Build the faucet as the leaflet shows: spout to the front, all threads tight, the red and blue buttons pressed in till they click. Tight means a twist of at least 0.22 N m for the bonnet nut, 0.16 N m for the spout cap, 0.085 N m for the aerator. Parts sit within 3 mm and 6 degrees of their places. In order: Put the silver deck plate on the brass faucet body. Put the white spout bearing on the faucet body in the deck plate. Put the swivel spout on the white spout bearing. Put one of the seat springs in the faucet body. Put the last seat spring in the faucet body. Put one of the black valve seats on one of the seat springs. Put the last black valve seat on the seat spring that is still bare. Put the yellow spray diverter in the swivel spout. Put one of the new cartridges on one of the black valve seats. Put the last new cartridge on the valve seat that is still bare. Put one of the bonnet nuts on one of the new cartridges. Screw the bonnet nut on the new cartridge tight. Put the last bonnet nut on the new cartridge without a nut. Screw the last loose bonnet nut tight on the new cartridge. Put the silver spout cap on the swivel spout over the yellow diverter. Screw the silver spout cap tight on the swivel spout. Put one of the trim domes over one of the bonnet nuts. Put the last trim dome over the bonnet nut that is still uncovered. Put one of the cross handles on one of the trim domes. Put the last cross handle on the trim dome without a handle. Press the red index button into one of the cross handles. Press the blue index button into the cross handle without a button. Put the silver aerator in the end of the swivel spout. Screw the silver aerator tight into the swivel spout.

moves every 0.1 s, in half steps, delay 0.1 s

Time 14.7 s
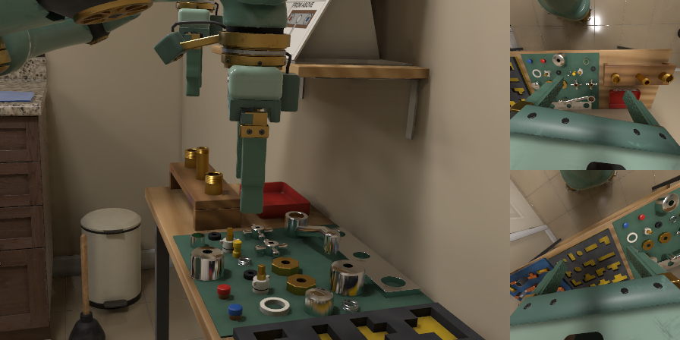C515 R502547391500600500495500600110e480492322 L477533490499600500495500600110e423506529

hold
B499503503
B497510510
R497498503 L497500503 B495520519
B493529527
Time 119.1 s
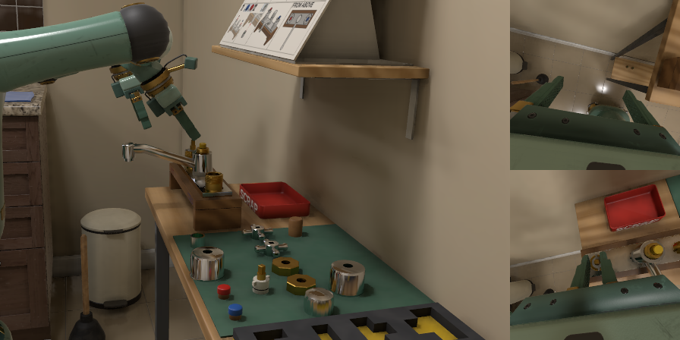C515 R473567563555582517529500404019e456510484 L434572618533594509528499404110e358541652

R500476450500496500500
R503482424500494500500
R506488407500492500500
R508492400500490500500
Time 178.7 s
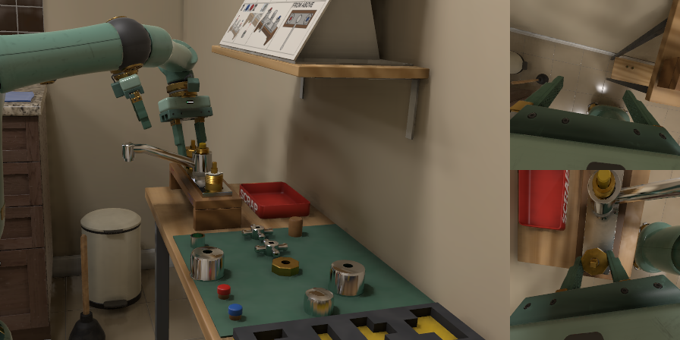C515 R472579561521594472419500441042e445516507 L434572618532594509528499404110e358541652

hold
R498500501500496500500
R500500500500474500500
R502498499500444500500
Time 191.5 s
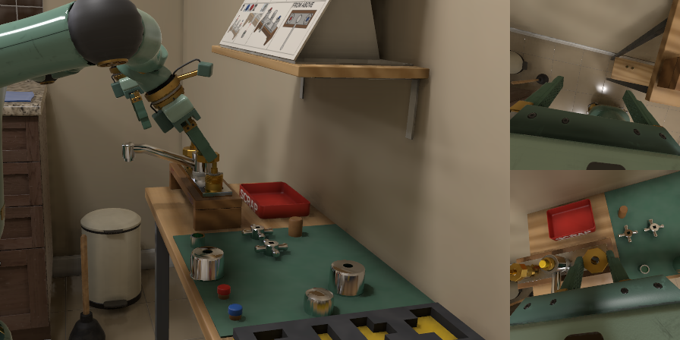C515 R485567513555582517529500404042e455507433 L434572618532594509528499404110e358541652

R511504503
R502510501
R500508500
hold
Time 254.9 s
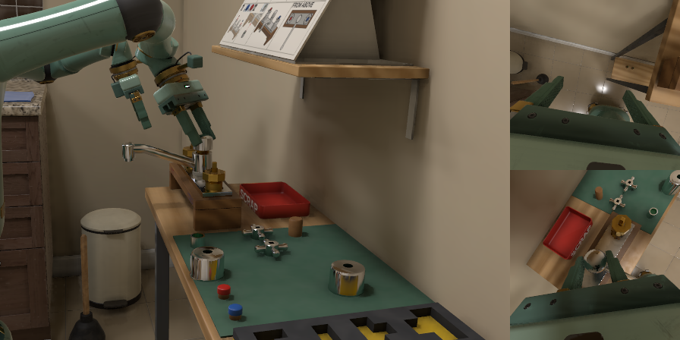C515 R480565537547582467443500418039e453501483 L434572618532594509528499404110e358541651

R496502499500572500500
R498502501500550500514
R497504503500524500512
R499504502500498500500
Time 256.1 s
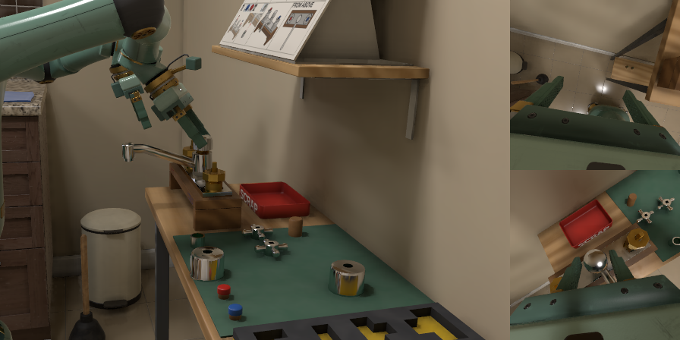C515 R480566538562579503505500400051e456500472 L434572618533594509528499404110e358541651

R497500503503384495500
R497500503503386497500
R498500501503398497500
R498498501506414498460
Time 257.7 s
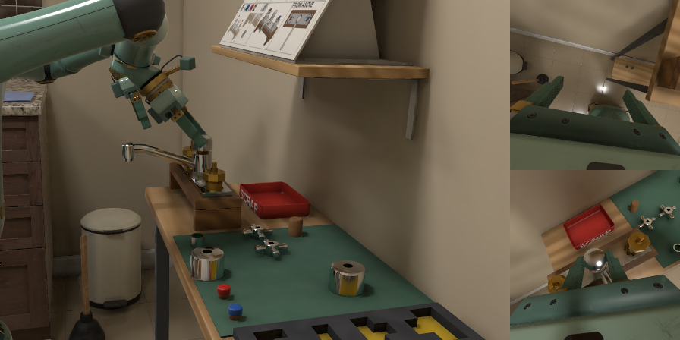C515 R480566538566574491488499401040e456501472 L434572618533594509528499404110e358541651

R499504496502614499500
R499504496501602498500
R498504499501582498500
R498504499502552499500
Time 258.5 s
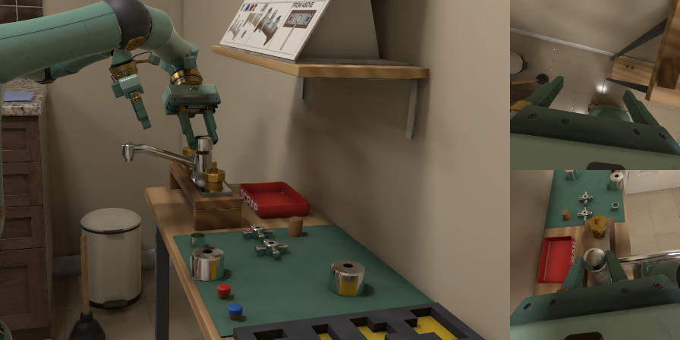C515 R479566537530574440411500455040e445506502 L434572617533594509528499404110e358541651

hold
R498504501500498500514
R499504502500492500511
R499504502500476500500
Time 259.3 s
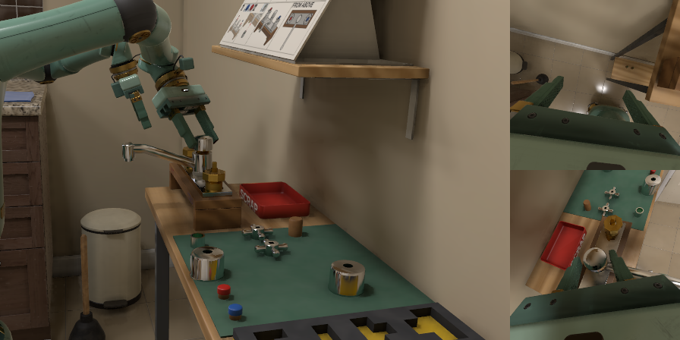C515 R480566537554574460441500419051e449503494 L434572618533594509528499404110e358541652

R499500502501384502500
R499498502501384502500
R499500502500384500500
R497502503500382500500
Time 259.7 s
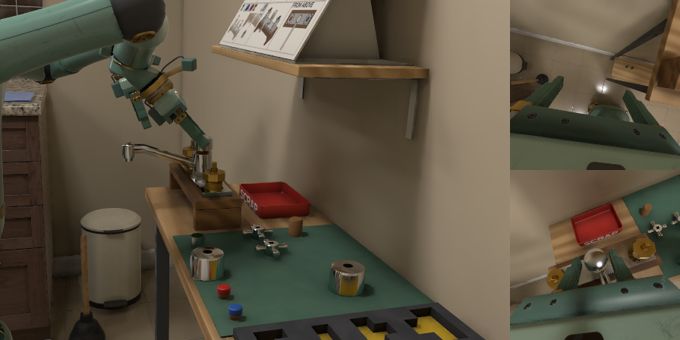C515 R480566539565574517526500403051e457501466 L434572618533594509528499404110e358541652

R496502501499386502500
R498500501499400502500e487530404
R498500501501416502460
R499498502502440501460
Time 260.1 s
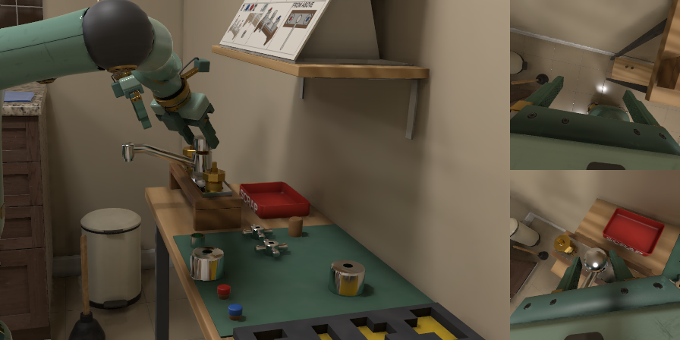C515 R479566539532575557588499452051e457509439 L434572617533594509528499404110e358541651

R502500499504466501460
R498500501502500501490
R500502500498536501490
R502504499498566501490
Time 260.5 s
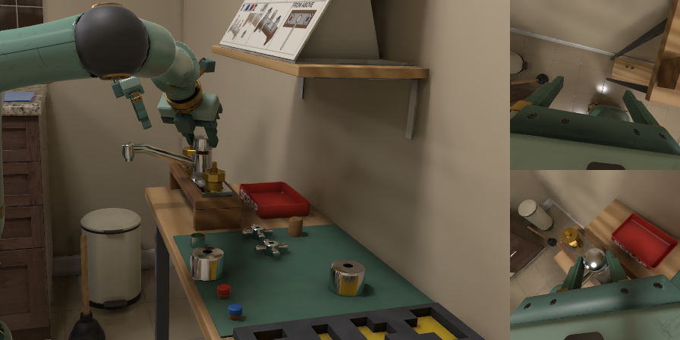C515 R479566539523574563594499466040e456511434 L434572617532594509528499404110e358541651

R502502499501588502500
R502502499501598502500e511464603
R502502499501608502500
R501502498502614501500
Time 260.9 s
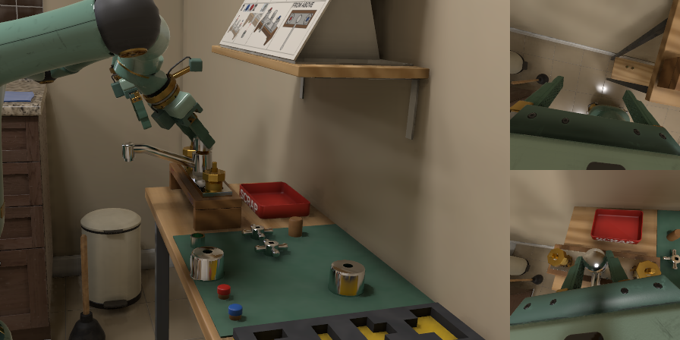C515 R479566539554574539560499420040e458505448 L434572618532594509528499404110e358541651

R501504498502618499500
R499504496502618499500
R497504497502618499500
R497504497502612499500
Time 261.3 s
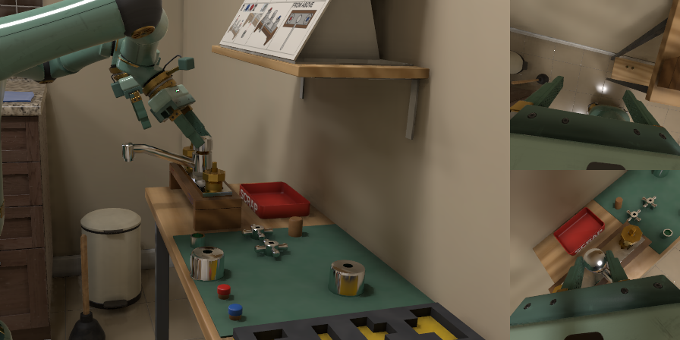C515 R480566538565574483476499403040e454500480 L434572618532594509528499404110e358541651

R496504499502600499500
R494504500501580498514
R494504502501546498511
R497504503502512499500
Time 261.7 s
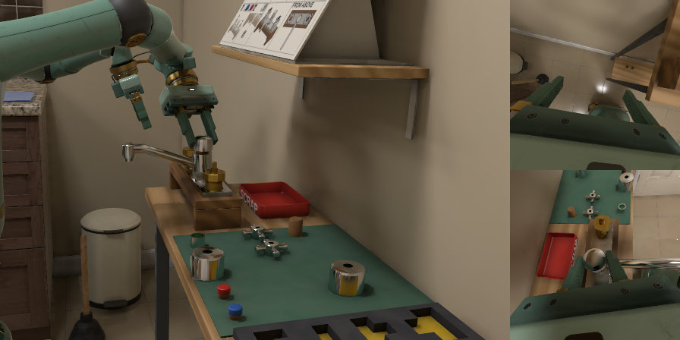C515 R479566537534574442414499449053e446505500 L434572618532594509528499404110e358541651

R500498500502480499500
R501498498502448499500
R504498499502414499500
R502498501502392499500
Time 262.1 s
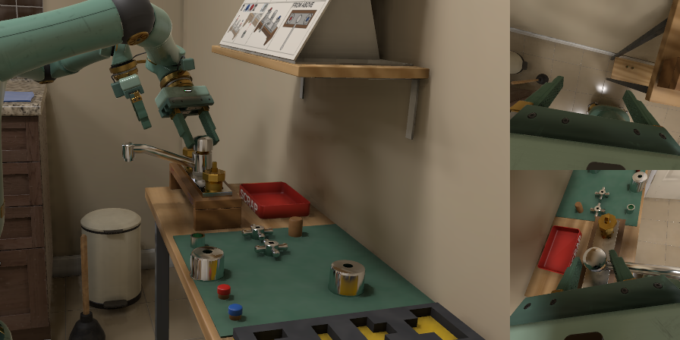C515 R479567537548574453430499428051e448504497 L434572618533594509528499404110e358541651

R501498504500386500500
R499500504500384500500
R499500504500384500500
R497500503501384502500
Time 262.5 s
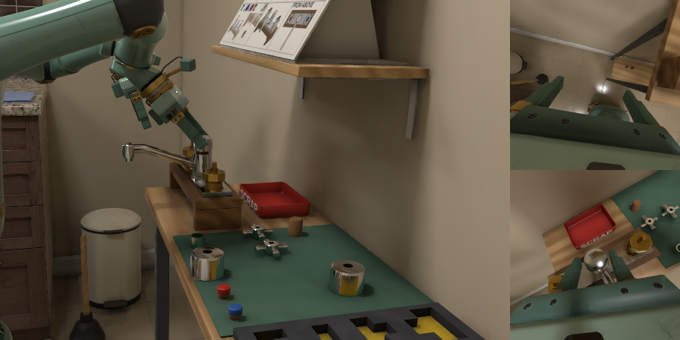C515 R480566539567574507511500401051e456500472 L434572618533594509528499404110e358541651

R497500503499382502500
R496502501500388500500e491540376
R496502499501404502500
R498498501501422502460
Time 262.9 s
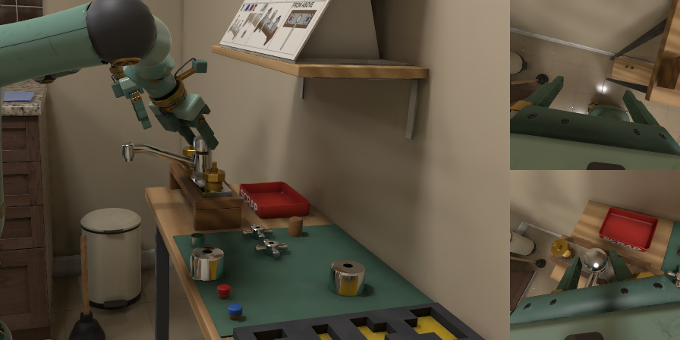C515 R479567539538575554582499443051e457507442 L434572617533594509528499404110e358541651

R501498502502448501460
R502500499502476501460
R498502501501512502490
R500504500498546501490
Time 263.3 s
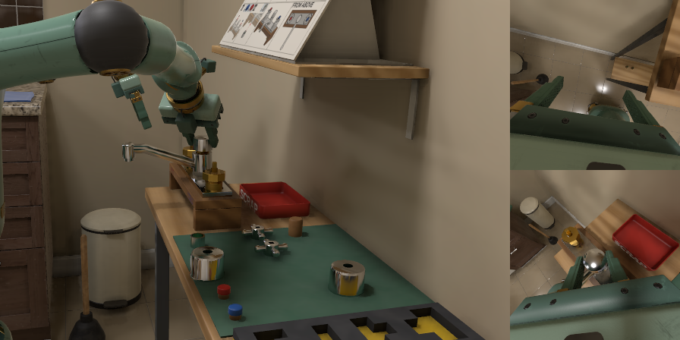C515 R479566539520575564596499471040e456510435 L434572617532594509528499404110e358541651

R502504499498572501490
R501502498501588502500
R501502498502598501500
R501504498502608501500e503462632
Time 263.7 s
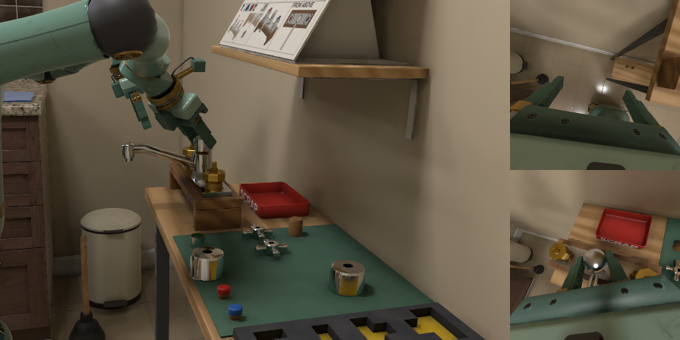C515 R479566539548575547571498430040e457506444 L434572618532594509528499404110e358541651

R501504498502614501500
R499504498502616501500
R499504496502618501500
R497504497504618499500
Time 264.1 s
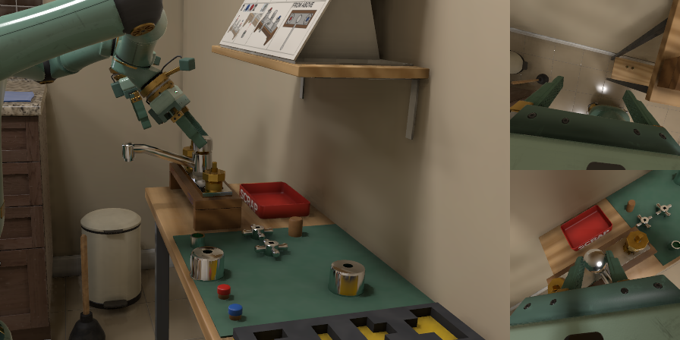C515 R480566538566574487483498401040e455499475 L434572618532594509528499404110e358541651

R495504497504612499500
R494504500502600499500
R494504502502574499500
R494504502503542497500
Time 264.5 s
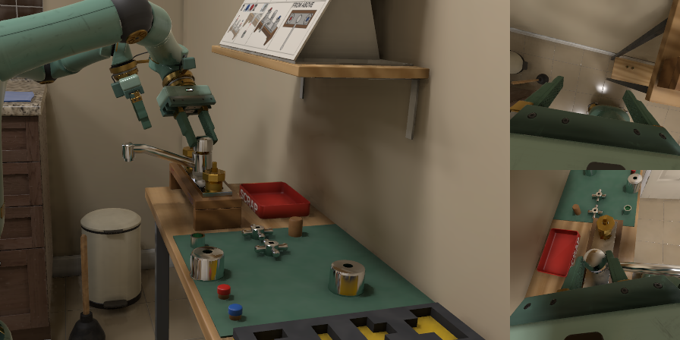C515 R479566537537574444417499444040e447503499 L434572617532594509528499404110e358541651

R497504503503520497500
R497504503502510499500
hold
hold
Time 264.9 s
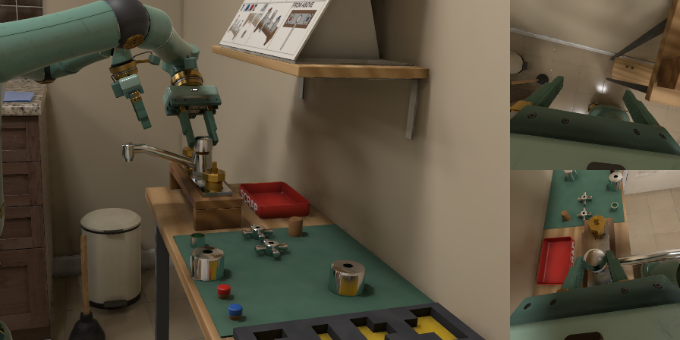C515 R479566537530574439410499456040e445506503 L434572617533594509528499404110e358541651

R495502504502496499514
R495502504502490499511
R499498502502476499500
R500498500500454500500
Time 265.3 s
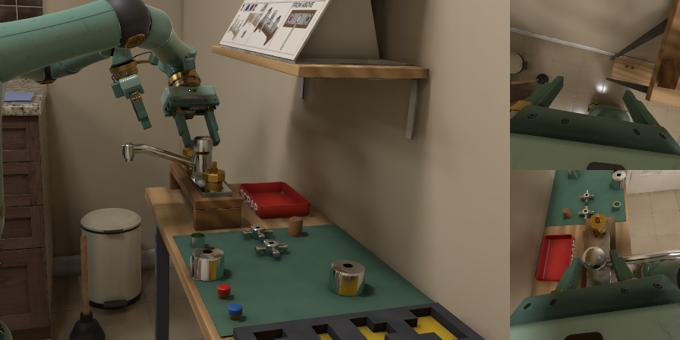C515 R479566538533574442413500450051e445505502 L434572618532594509528499404110e358541651

R504498499500424500500
R504498501502398499500
R501500502502386501500
R499500502501384502500
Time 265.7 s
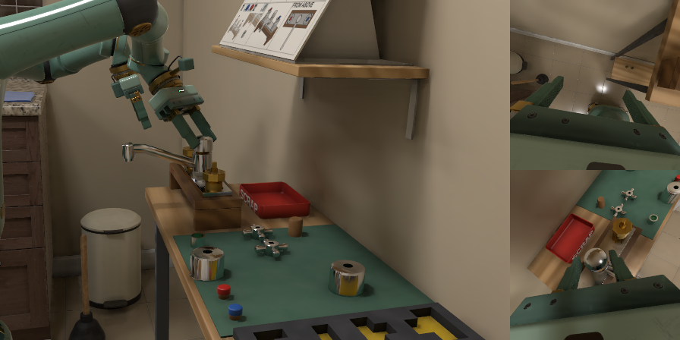C515 R480566538562574474461500408051e451500489 L434572618533594509528499404110e358541651

R499500504500384500500
R497500505500384500500
R497502503499384502500
R496502501499386502500
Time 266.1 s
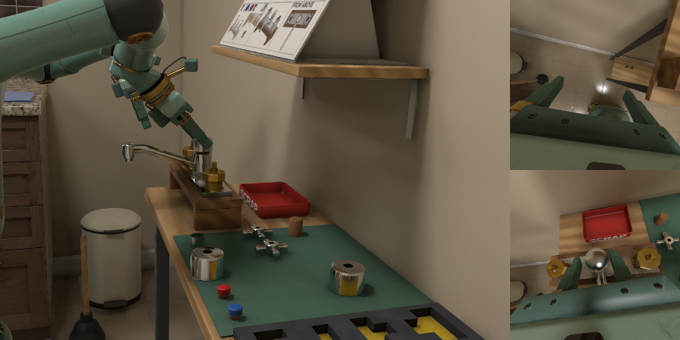C515 R479566539559575531547499412051e457501459 L434572618533594509528499404110e358541651

R496502499501400502500e489536399
R498502499502418501460
R501500502502440501460
R502498501502464501460e497504490
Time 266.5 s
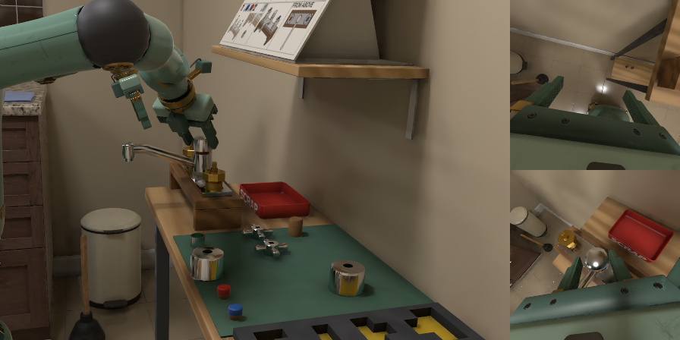C515 R479567539525575561593499462040e456509436 L434572618533594509528499404110e358541652

R497500503501496502490
R498500501500532500490
R500502500498562501490
R500500500498582501500
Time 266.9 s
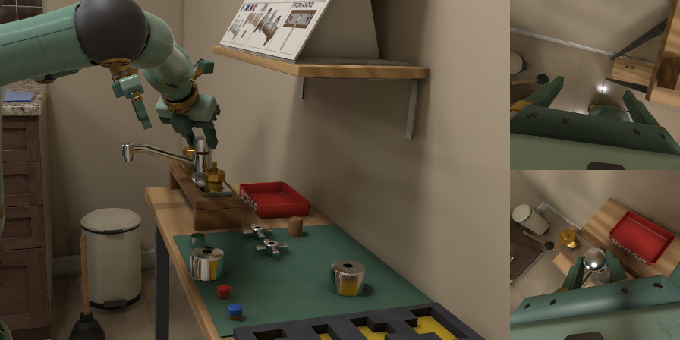C515 R479567539529575560590500456040e456507436 L434572617532594509528499404110e358541651

R500500500500594500500
R500500500502604499500
R500500500502612501500e494464643
R499500498502616501500
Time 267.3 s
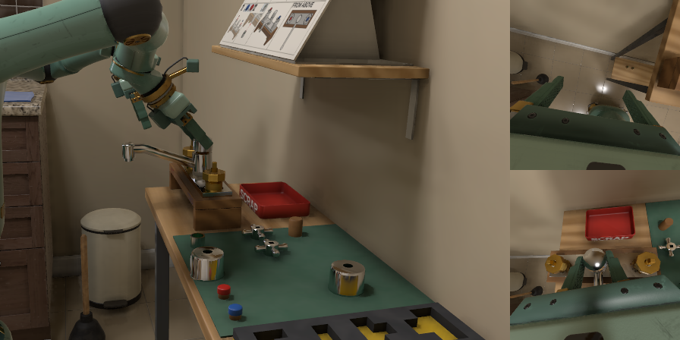C515 R479567538560575530546499411040e457501455 L434572618532594509528499404110e358541651

R499500498502618499500
R499500496501618498500
R497500497501616498500
R495500497501606498500
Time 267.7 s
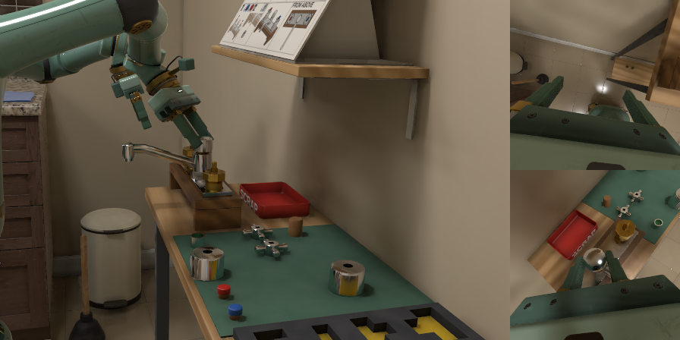C515 R479566537557575466450499414039e451499486 L434572618532594509528499404110e358541651

R494500500501586498514
R494500500501552498512
hold
R500498500500486500500
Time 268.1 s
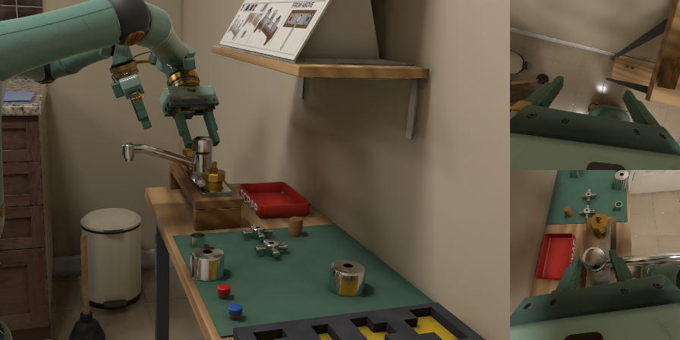C515 R479566537533574442413499451051e445504502 L434572618532594509528499404110e358541651

R502500499500454500500
R504500499499420498500
R502498501502396499500
R501498504502386501500
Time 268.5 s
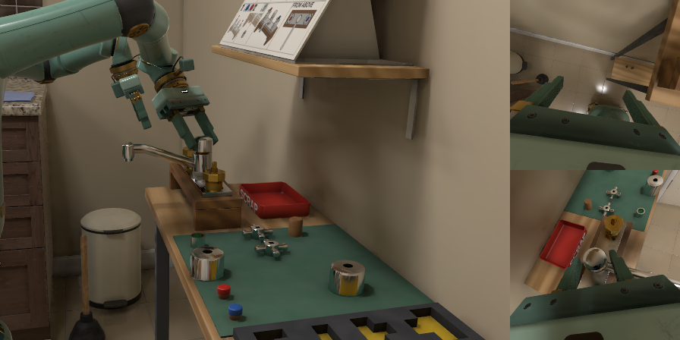C515 R479567537551574456435499424051e448500494 L434572618533594509528499404110e358541651

R499500504500384500500
R499500504500384500500
R497500503501384502500
R496500501501384502500
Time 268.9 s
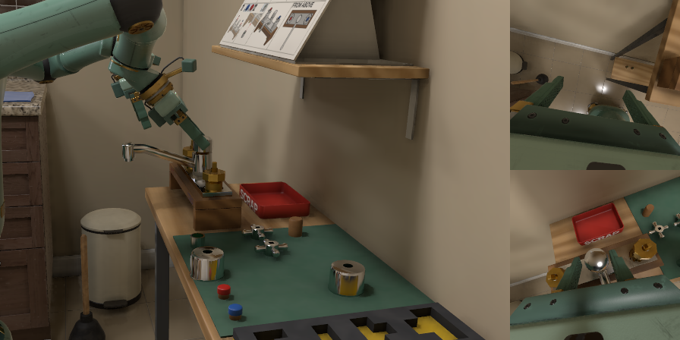C515 R479567539564575518529499404051e456498467 L434572618533594509528499404110e358541651

R496502501501386502500
R498502501501402502500
R498500501501420502460e490518445
R501500502502442499460
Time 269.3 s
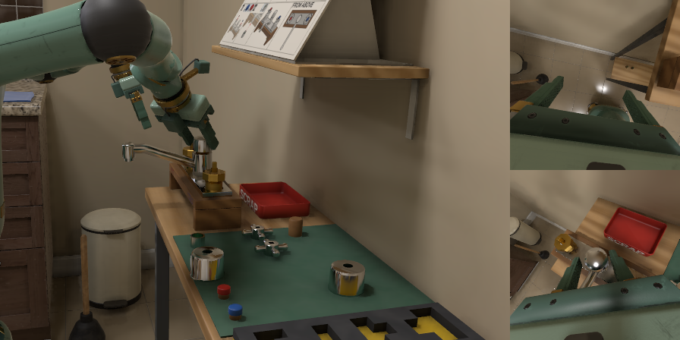C515 R478567539531575558588500453047e456507439 L434572617533594509528499404110e358541651

R497498505504466501490
R499500502501502502490e499490502
R499500502498536501490e500476521
R501502502498564501500
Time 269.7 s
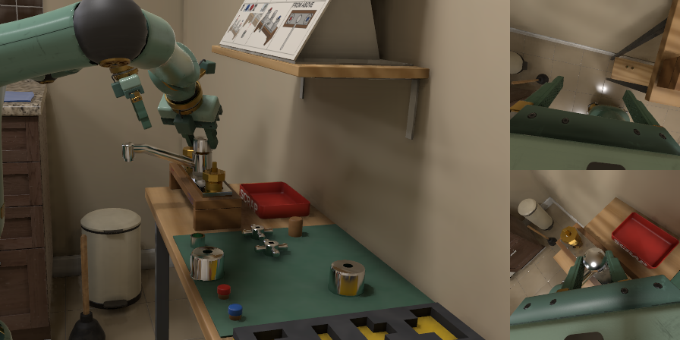C515 R479567539520575563595500470040e455507435 L434572617532594509528499404110e358541651

R501500502500584500500
R500500500501596502500
R500500500502604501500e503466626
R500500500502614501500
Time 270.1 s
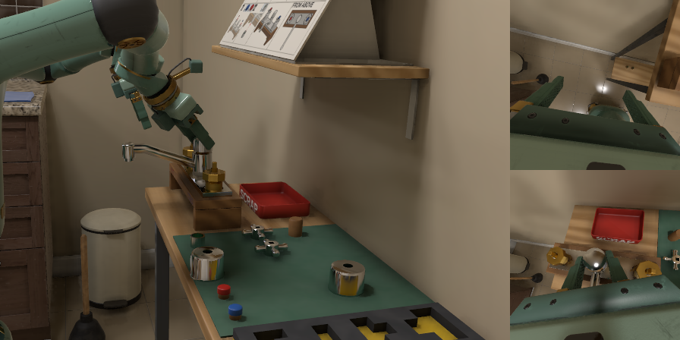C515 R479567538557575534553499415039e457502449 L434572618532594509528499404110e358541651

R499500498502618501500
R499500498502618499500
R499500496502618499500
R497500497501614498500
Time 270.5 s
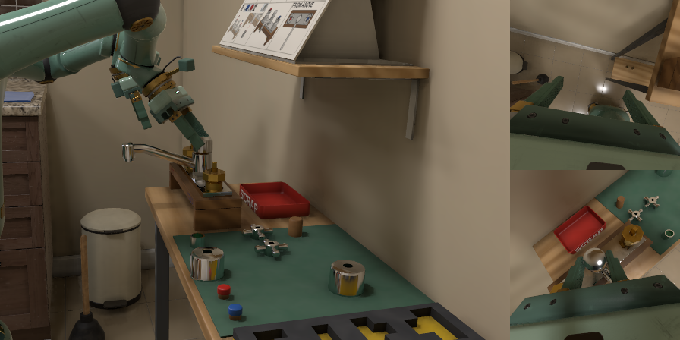C515 R479567538563575477468498405039e453497480 L434572618532594509528499404110e358541651

R495500497501602498500
R494500500501584498500
R494500500501554498500
R496500501501528498500
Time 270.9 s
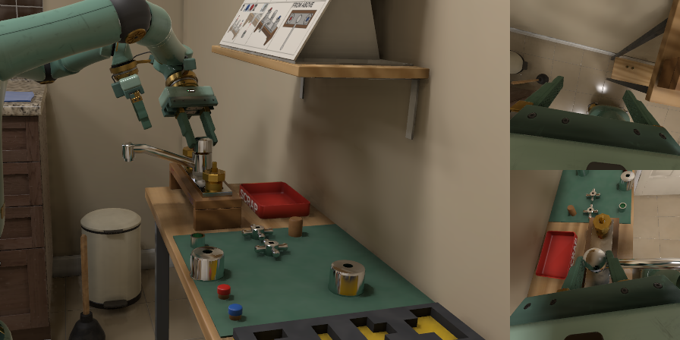C515 R479567537536574444417498444039e446503501 L434572618532594509528499404110e358541651

R496500501
R496500501501506498500
hold
hold
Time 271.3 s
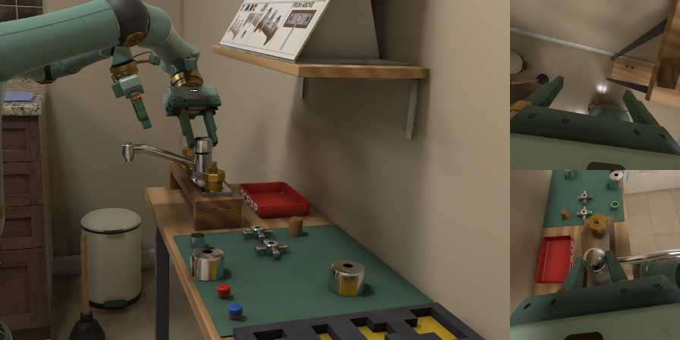C515 R479566537529574440411499455039e444505503 L434572617532594509528499404110e358541651

R496500499501498498514
R496498499501492498512
R498498499501478498500
R500498500499456498500
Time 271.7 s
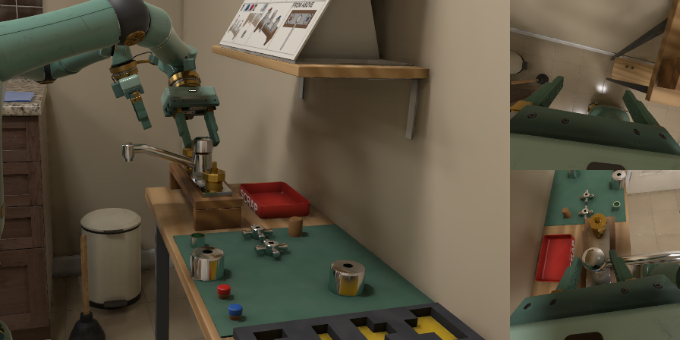C515 R479566537533574442413499450051e445504502 L434572618532594509528499404110e358541651

R502500501499424498500
R502500501500398500500
R502498501500386500500
R499498502501384502500
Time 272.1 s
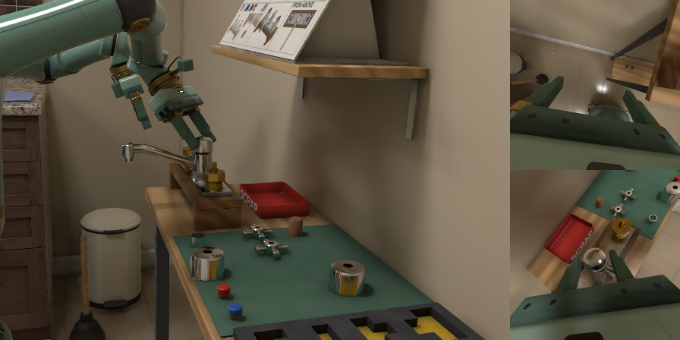C515 R480567538562574473460499408051e450498489 L434572618533594509528499404110e358541651

R497500505501384502500
R497500505501384502500
R497502503501384502500
R496504501500386500500e498538363
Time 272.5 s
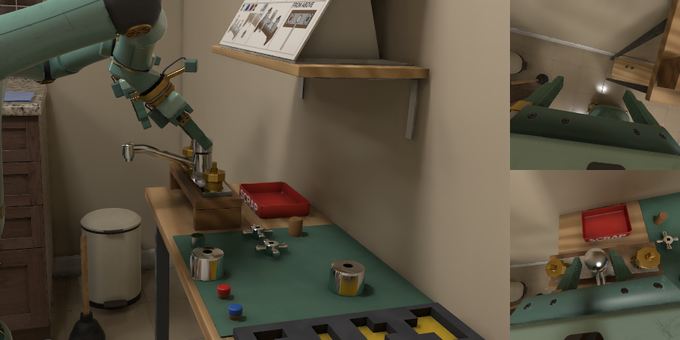C515 R479567539559575531547499412051e456499460 L434572618533594509528499404110e358541651

R498502501500402500500
R498500501501420502500
R500500500501440502460
R502498499502464501460
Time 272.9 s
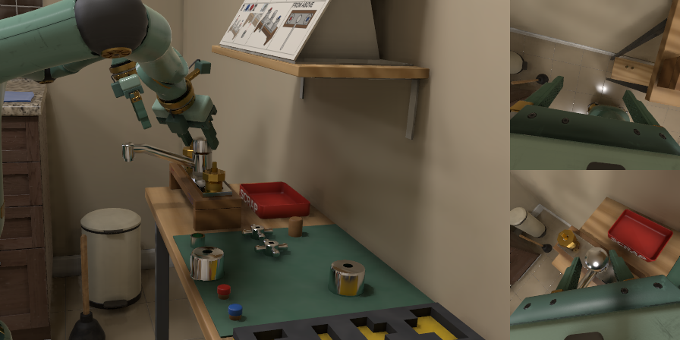C515 R478567539526575561593499462051e455505438 L434572618533594509528499404110e358541651

R500500500501494502460
R500502500498528501500
R502502499498560501460
R500500500500580500490
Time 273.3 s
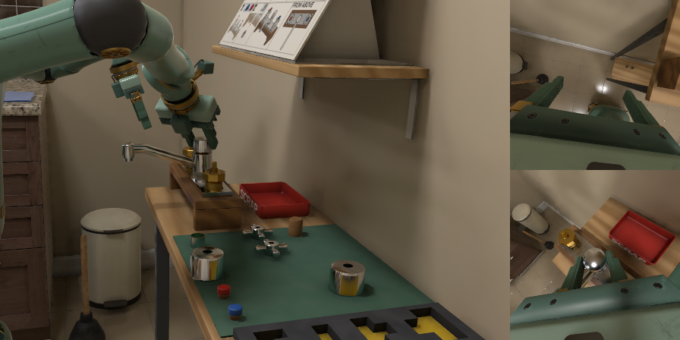C515 R479567539529575560590499457040e455505437 L434572617532594509528499404110e358541651

R499500498502592499490
R501500498502604499490e504466622
R501500498502614499500
R501500496502616499500
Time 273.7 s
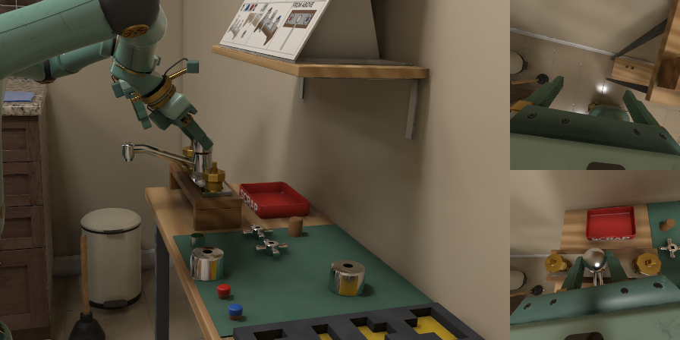C515 R479567538562574524538499407040e456499455 L434572618532594509528499404110e358541651

R499500496502618499500
R498500494502618499500
R496500495502616499500
R494500495501606498500
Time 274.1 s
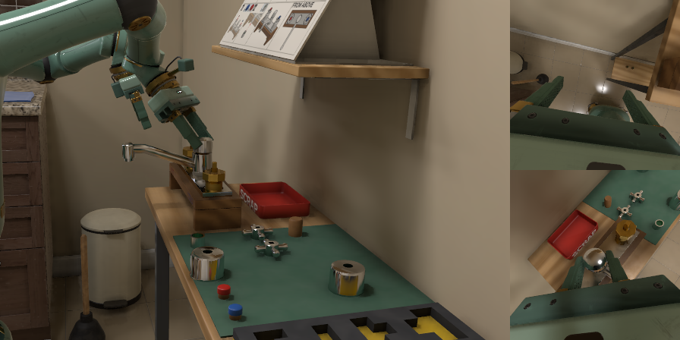C515 R479567537558574466451499413040e451497486 L434572618532594509528499404110e358541651

R495500497501588498514
R495500497501554498511
R496498499501520498500
R498498501501486498500
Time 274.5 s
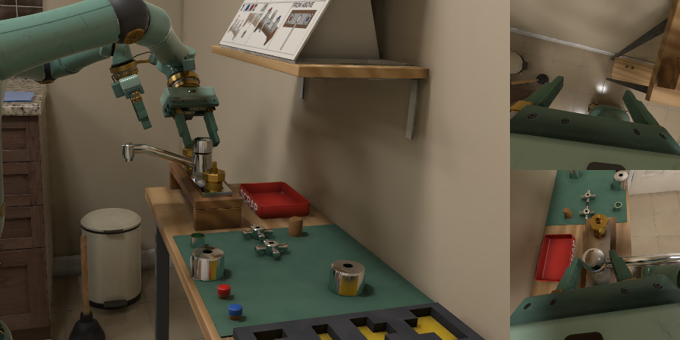C515 R479567537532574441412499452051e445504502 L434572618532594509528499404110e358541651

R502498501500458500500
R504500499500424500500
R502500501500396500500
R501498504500384500500
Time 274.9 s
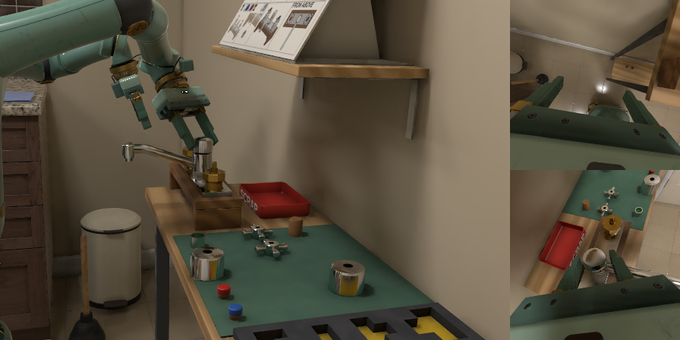C515 R479567537550574454432500426051e447500495 L434572618533594509528499404110e358541651

R501498504501384502500
R499500504501384502500
R497500503501384502500
R497502503501384502500e511536347
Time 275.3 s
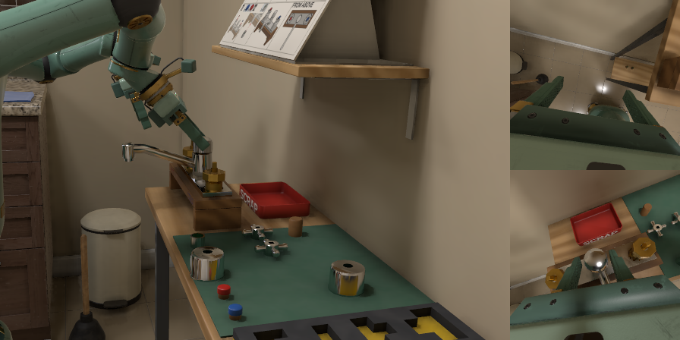C515 R479567539565574517526499403051e455496468 L434572618533594509528499404110e358541651

R496502501500386500500
R496502501500402500500e493528404
R498502501501422502500
R500498500501440502460
